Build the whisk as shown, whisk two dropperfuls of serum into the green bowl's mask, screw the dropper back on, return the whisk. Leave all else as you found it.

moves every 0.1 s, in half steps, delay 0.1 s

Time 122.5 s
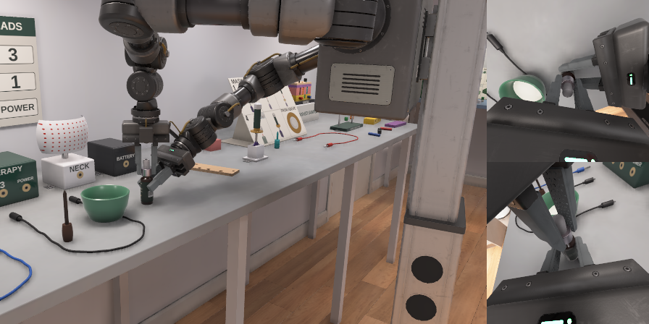C515 R440591517443552437426500567029e518527603 L441582519499600500595501530024e446487464

L500500500500406500520
L500500500500438500500
hold
hold
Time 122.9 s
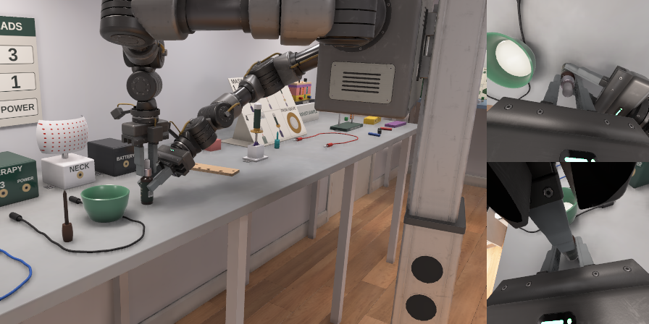C515 R440591517443552437426500567029e518527603 L441582519500600500559500581035e446491463

hold
hold
R500500500
hold
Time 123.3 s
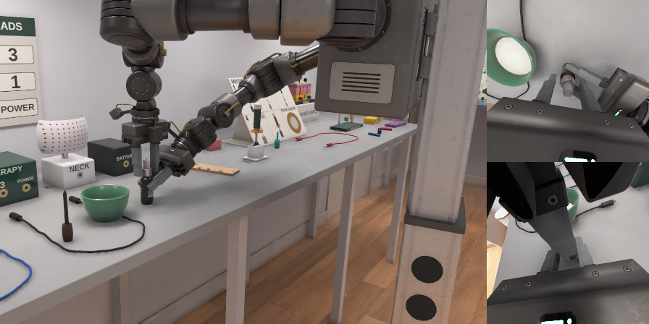C515 R440591517443552437426500567029e518527603 L441582519500600500558500582044e446491463

hold
hold
hold
hold
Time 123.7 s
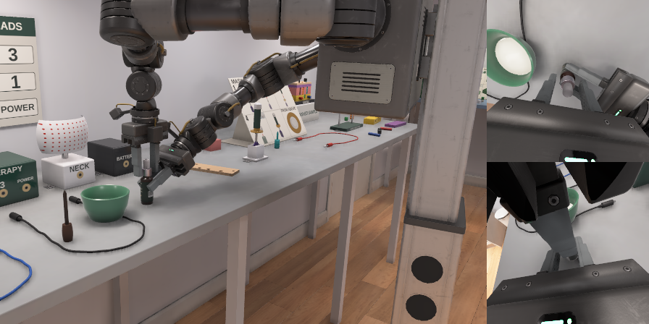C515 R440591517443552437426500567029e518527603 L441582519500600500558500581044e446491463

hold
hold
R500500500500500500517
hold
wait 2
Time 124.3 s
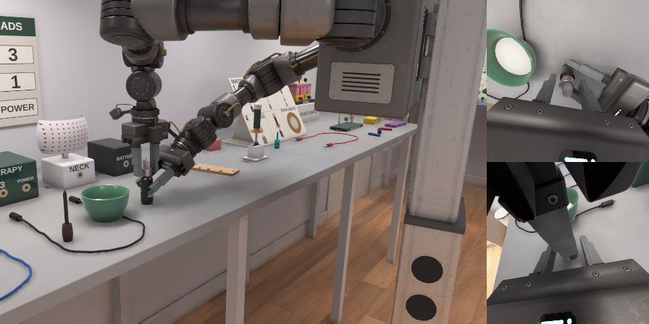C515 R440591517443552437426500567046e518527603 L441582519500600500558500581044e446490463

L500498500
L500492500500508500500
R500496500 L502484500500516500500e500474502
R500490500 L502478500500524500500e500462504
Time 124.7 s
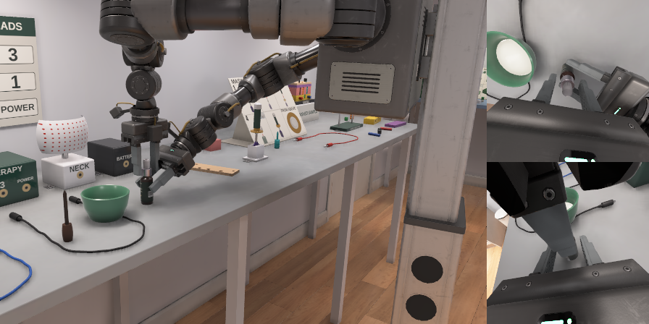C515 R440591517443552437426500567046e518527603 L441581519500600500561500579044e446490463

R502480502 L502474500500530500500e502462504
R502468502 L500472500500532500500
R502464500 L500472500500534500500
R500464498 L500470500500534500500
